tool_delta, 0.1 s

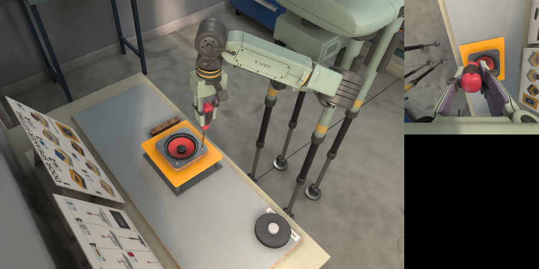R 15 676 663, -3 100 -3, -89 -4 -45, 28. Base. Camera 921, 0 75 66, 100 0 0

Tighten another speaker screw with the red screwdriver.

R500500502500500500491 B500500500
